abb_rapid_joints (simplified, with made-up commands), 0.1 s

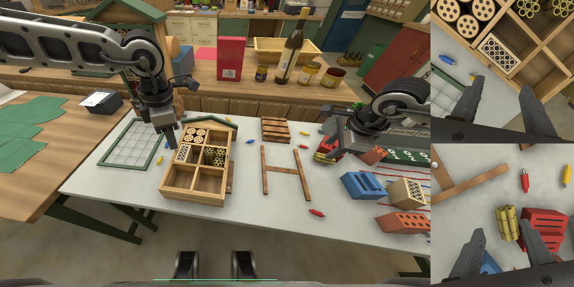R joints 109 78 -117 118 -102 74 -31, 406 -364 93, 21 -7 -97, 92 -31 22, 44. L joints 113 36 -111 112 -75 77 1, 395 121 152, 0 0 -100, -94 -35 0, 45. Torso joints 394. Base. Head 0 49. Camera 118 0 444, 66 0 -75, 0 -100 0
T_ROB_R: MoveAbsJ [108.8,78.2,-117.1,117.5,-102.1,73.7,-30.5], v10, fine, tool0;
T_ROB_R: g_MoveTo 44.2;
T_ROB_L: MoveAbsJ [113.0,36.0,-110.7,111.7,-74.8,77.3,1.4], v10, fine, tool0;
T_ROB_L: g_MoveTo 45.1;
Set_torso [393.6];
Set_base [0.0,0.0,0.0];
Set_head [-0.1,48.7];

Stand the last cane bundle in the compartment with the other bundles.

T_ROB_R: MoveAbsJ [108.4,79.0,-117.2,117.2,-103.2,72.9,-30.6], v80, fine, tool0;
Set_head [-0.1,48.6];
